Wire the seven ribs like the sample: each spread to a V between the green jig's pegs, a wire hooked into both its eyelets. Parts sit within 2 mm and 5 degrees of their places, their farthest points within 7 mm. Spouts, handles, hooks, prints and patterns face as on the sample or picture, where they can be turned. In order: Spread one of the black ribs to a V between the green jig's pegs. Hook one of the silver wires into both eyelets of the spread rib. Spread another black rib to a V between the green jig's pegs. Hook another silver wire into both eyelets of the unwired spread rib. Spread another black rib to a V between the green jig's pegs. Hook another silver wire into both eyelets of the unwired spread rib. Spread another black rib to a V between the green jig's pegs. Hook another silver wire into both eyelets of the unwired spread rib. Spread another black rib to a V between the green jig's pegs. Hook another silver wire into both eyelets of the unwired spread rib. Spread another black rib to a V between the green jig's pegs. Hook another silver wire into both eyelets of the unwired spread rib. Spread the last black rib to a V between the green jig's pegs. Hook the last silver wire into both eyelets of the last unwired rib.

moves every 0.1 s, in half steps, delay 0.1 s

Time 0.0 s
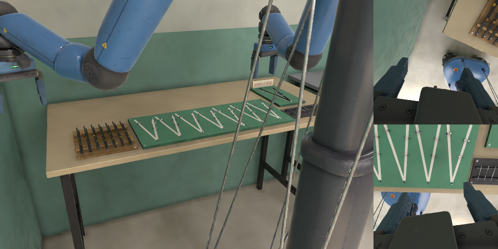C525 R579590562500600500583500555094e587551485 L388579451500600500583500555094e456542415

hold
R507500496 L504502499
R518504488500500500460 L509508496500500500460
R533508478500500500460 L518516494500500500460
R549510470500500500460 L525522492500500500460
R564512461 L532528490
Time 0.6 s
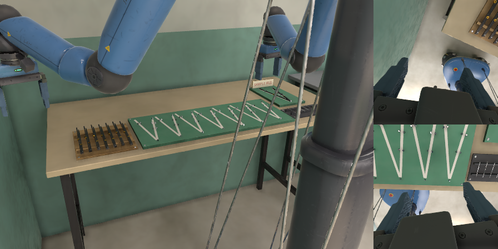C525 R585592557500600500583500555078e590553480 L391583450500600500583500555083e459544413

R574514453500500500460 L538534489500500500460
R579516450500500500460 L540538488500500500460
R580516449500500500463 L540538488500500500460
R572516453 L538534489500500500460
R562514460 L534530490500500500460
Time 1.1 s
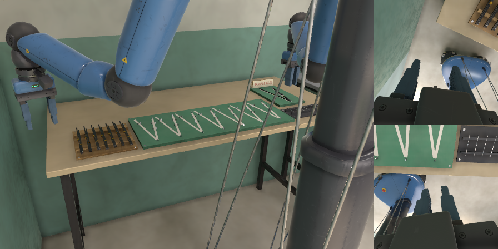C525 R607596544499600500583501555013e594556467 L402593446500600500583500555054e470550408

R547510471 L524524494
R532506481 L516516496
R518504488 L507508498
L502504499500500500468
hold
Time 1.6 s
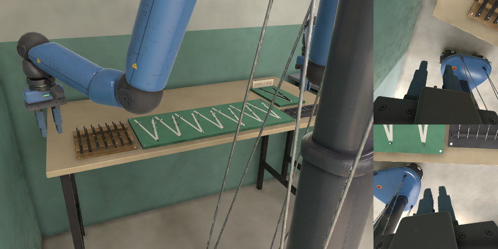C525 R614598539499600500583500555013e595557464 L406597445500600500583500555015e474552406

hold
hold
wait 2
B503500498
B508500495
B514500492
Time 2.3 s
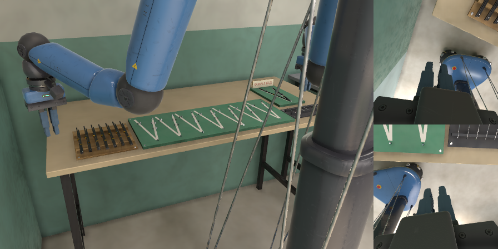C525 R614598539500600500583500555013e595557464 L406597446500600500583500555012e474552407

B519500489
B524500487
B528500485
R500500502 B531500482
B533500480
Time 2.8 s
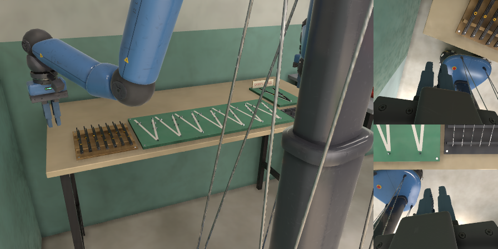C525 R614598547500600500586500551013e590557474 L401597465500600500586500551012e466552424

B534500480
B535500480
B536500479
B536500479
B534500480
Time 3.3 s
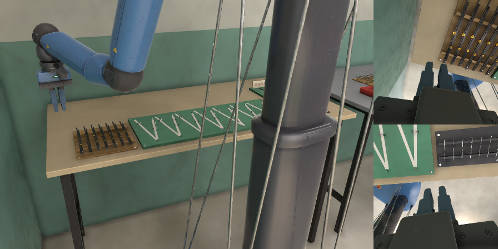C525 R615598559500600500590500544013e585557488 L396597494500600500590500544012e457552448

B532500481
B529500483
B526500485
B522500487
B517500490
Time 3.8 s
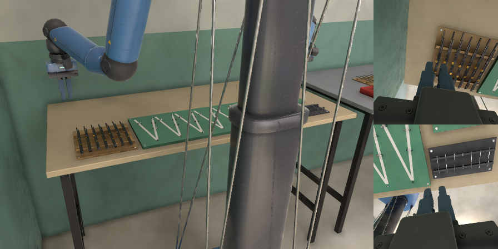C525 R616598568500600500592500538013e582557498 L393597517500600500593500538012e453552465

B512500493
B507500496
hold
hold
hold
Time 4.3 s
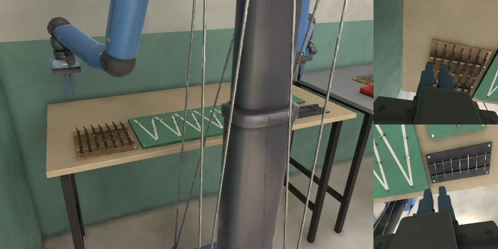C525 R617598572500600500593500536013e581557502 L393597526500600500593500536012e451552472

R500504498 L500504498
R500518502e500518500 L500518502e500518500
R500532502e500536502 L500534502e500536500
R500544502e500544500 L500544502e500544500
R500552500e500542498 L500550500e500542500
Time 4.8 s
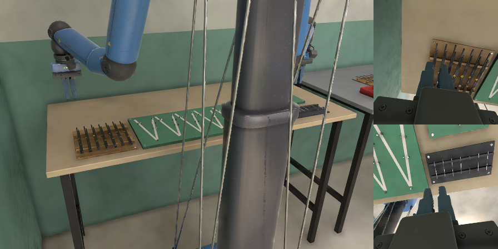C525 R617602571500600500593500536013e581561502 L393601525500600500593500536012e451556472

R500548498e498540498 L500548500e500540500
R500540498e500540500 L500540498e500540500
R500538500e500540500 L500536498e500540500
R500538500e500540500 L500538500e500540500
R500538500e500540500 L500540500e500540500
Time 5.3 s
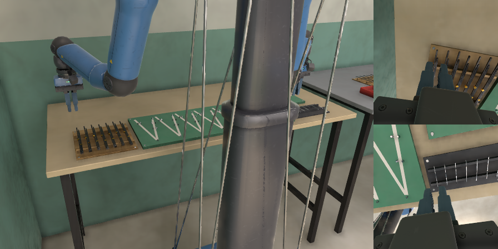C525 R617615571500600500593500536013e581572502 L393614525500600500593500536012e451568472

R500538500e500540500 L500538500e500540500
R500538500e500540500 L500538500e500540500
R500538500e500540502 L500538500e500540500
R500532500e502540502 L500532500e498540502
R500518500e502532502 L500518500e498530502
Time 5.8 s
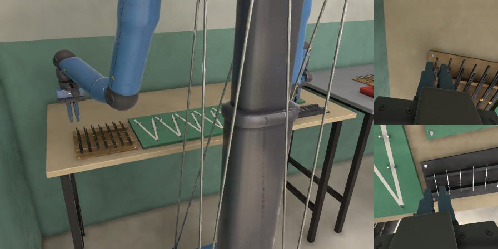C525 R617626571500600500593500536013e581583502 L393625525500600500593500536012e451579472

hold
hold
hold
hold
hold
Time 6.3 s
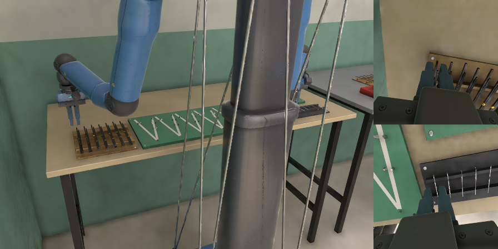C525 R617628571500600500593500536013e581587502 L393627525500600500593500536012e451583472

E505499
E525497
E551494
E570492
E567492
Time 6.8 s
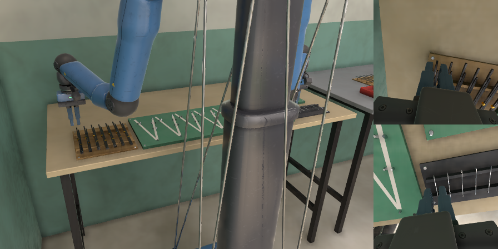C525 R617628571500600500593500536013e581587502 L393627525500600500593500536012e451583472

E544495
hold
hold
hold
hold
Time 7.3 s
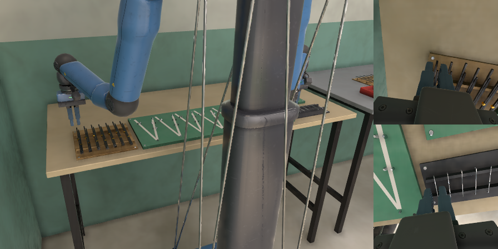C525 R617628571500600500593500536013e581587502 L393627525500600500593500536012e451583472

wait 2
L500510504
L502522507
L500522506
L499518502
L500512500
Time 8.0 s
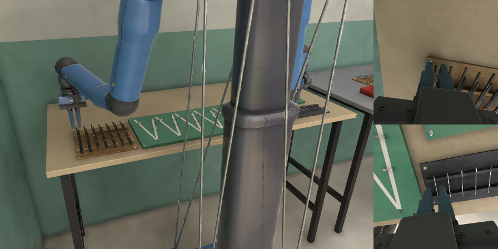C525 R617628571500600500593500536013e581587502 L393631526500600500593500536012e451583472

L501508498
hold
L500500500
L500500500500500500488
hold
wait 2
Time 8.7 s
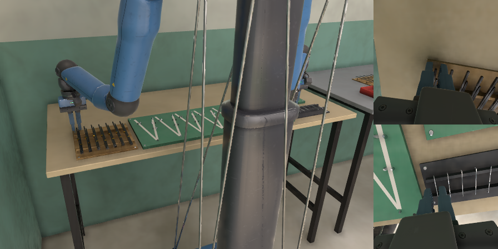C525 R617628571500600500593500536013e581587502 L393633526500600500593500536012e451583472

hold
hold
hold
L496500499499498504500
L491502496498494506500
L478502490498486506500
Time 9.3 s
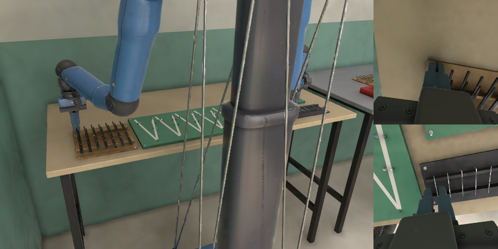C525 R617628571500600500593500536013e581587502 L392633526498600499593502537003e451583472

R500500500 L466502483500478504500
L461500479501474503500
L464500478500474500500
L476492484500484500500
L497482497
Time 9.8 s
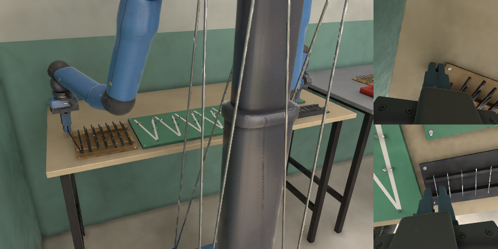C525 R617628571500600500593500536013e581587502 L384633522496600498584504554003e448582472

L518474509499502502500
L535474515
L553480523499504504500
L566486529499506504500
L576494536499506504500
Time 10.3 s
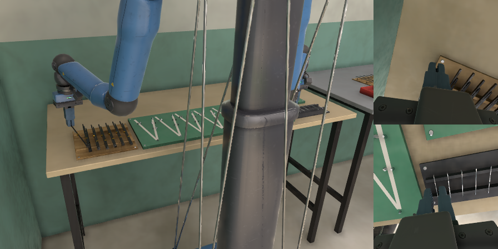C525 R617628571500600500593500536013e581587502 L393627525494600498584507553003e453583472

L581498540499506504500
L586500539499508504500
L588500538499508502500
L586500537499508502500
L586500539500508504500
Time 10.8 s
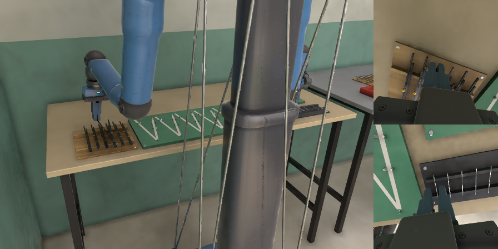C525 R617628571500600500593500536013e581587502 L413626535490599497587510548003e461585471

L586500539500506504500
L586500539499506504500
L584500538499508504500
L583502540499508502500
L573504534499506502500
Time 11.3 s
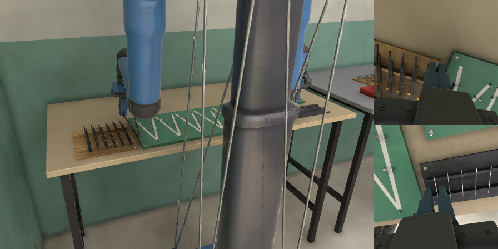C525 R617628571500600500593500536013e581587502 L437626546485599497590515542003e468585473

L560504527499504502500
L544504519499504502500
L527502513
L512502507
hold
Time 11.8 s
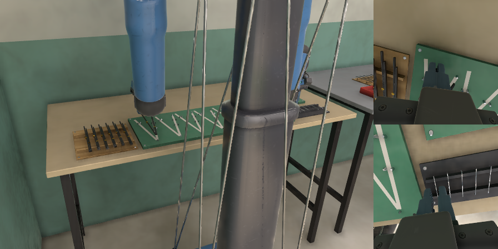C525 R617628571500600500593500536013e581587502 L453627553483598496591517538003e471584477

hold
hold
hold
R501506498 L501508498
R501512498 L501516496500502500500
R501512496 L501516496
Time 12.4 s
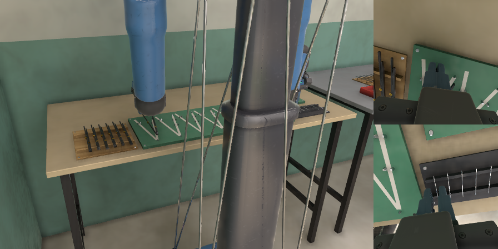C525 R617629571500600500593500536013e581587502 L453628553483598497591517538003e471584477

R503512497 L498514499500498500500
R503510499 L489508496502492501500
R500508500 L478500490504486500500
R500508500 L473496486504482500500
R500506500 L472496485503482499500
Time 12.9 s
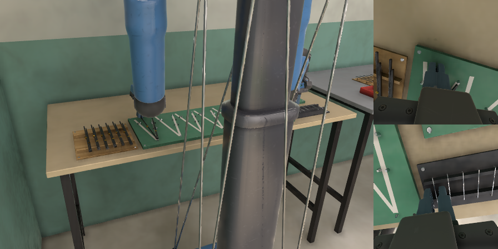C525 R618632571500600500593500536013e581587501 L451631552483599497589517543003e471585475

R500504500 L480506490502488488500
L493516495505496476500
R498502499 L498516499504500478500
R498502499 L500510500504500484500
L500504500
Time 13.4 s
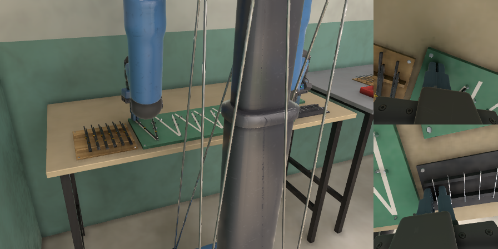C525 R617633571500600500593500536013e581587501 L446634549498600500586502551003e468585473

L500502500501500498500
L500500500
R500500500500500500487 L500498500500500500510
hold
hold
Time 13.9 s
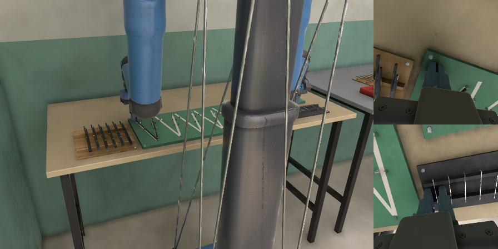C525 R617633571500600500593500536013e581587501 L446634550500600500586500551003e468585473

hold
hold
hold
R500498500 L500498500
R500488500 L500488500
R494478498 L499478497
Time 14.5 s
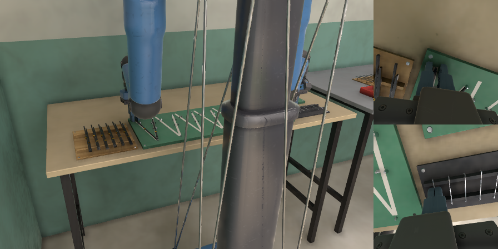C525 R617632571500600500593500536000e581587501 L446633549500600500586500551013e468585473

R479474492500498500500 L493472495
R460474487500496500500 L488472493500502500500
R439480481500492500500 L479476492
R419486476500490500500 L474484490498502499500
R406492471500490500500 L470492489498504499500
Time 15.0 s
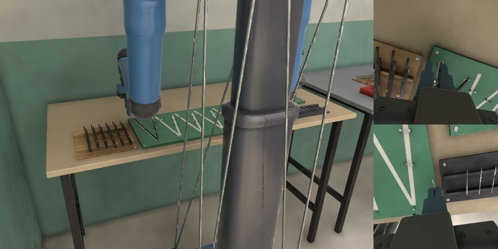C525 R604627567500600500591500541000e577588494 L442626548500600500587500550013e467585473

R401498469500488500500 L469498486500504500500
R399500468499488502500 L469500486
R397500467499488502500 L469500486500502500500
R396500469499488502500 L469500486500504500500
R396502469499488502500 L469500486500504500500
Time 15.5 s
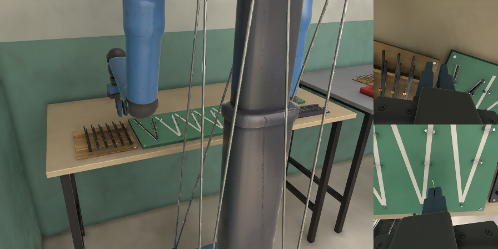C525 R578626559501600500587499550000e574588482 L434626544500600500588500547013e465585473

R396502469499488502500 L469500486499504502500
R396500469499486502500 L469500486
R396500469499486502500 L469498486500502500500
R396500469499488502500 L469498486500504500500
R396500469499488502500 L469500486500504500500
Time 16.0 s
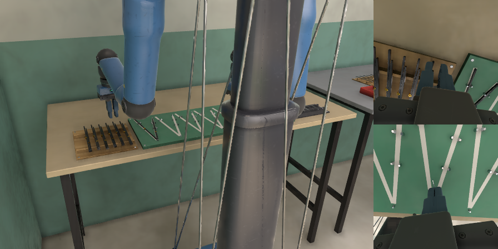C525 R550626550501600500580499560000e579587478 L425626540500600500590500545013e463585472

R396500469499488502500 L469500486500504500500
R394500468499488502500 L468500488
R394500470499488502500 L468500488500502500500
R394500470499488502500 L469498486500504500500
R394500470499488502500 L467498485
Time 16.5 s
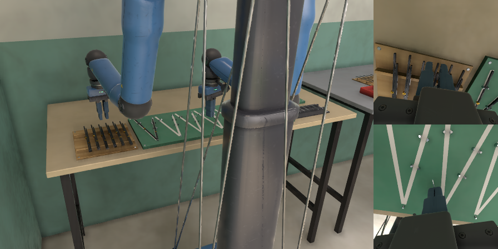C525 R521626541501600500572499569000e577588487 L417626537500600500591500542013e460585472

R394500470499488502500 L469500486500504500500
R394500468499488502500 L469500486
R394500468499488502500 L469500486499502502500
R394500470499488502500 L469500486499504502500
R394502470499488502500 L469500486500504500500
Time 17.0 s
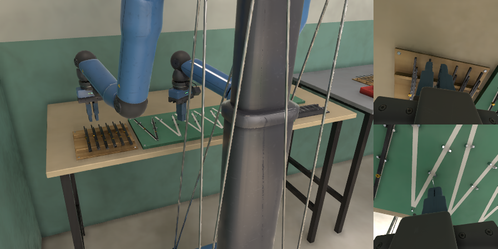C525 R492627532501600500563499577000e563587496 L408626533500600500592500539013e457584472

R396504471499488502500 L469502486
R409508474499488502500 L472502489500502500500
R425510478499490502500 L478502491
R446508484499494502500 L486502492500502500500
R465504491499496502500 L491502495
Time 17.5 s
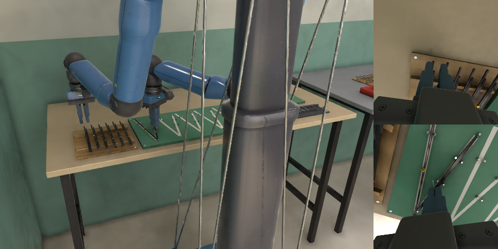C525 R468629525501600500555500583000e544582500 L400627530500600500593500537013e454583472

R484502496
hold
hold
R500500500
hold
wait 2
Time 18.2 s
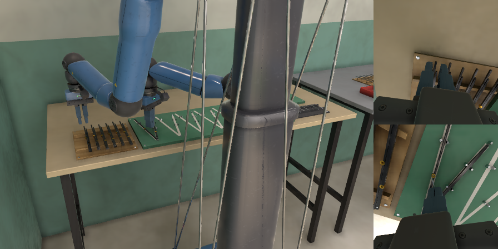C525 R465629524500600500554500584000e540581500 L399627529500600500593500536013e454583472

R500498500
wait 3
R503508499 L499510502
R504518500 L499520502499502502500
R503518499 L500522500
R500510500 L502518501
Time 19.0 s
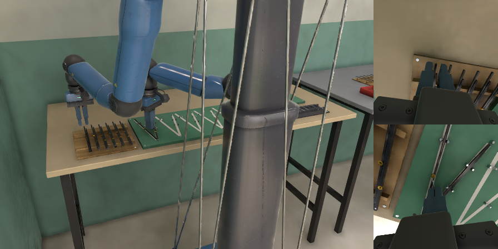C525 R465631524500600500554500584000e541581500 L399630529500600500593500536013e454583472

R500506500 L500512500
L500508500
hold
R500500500
R500500500502500501510 L500498500500500500487
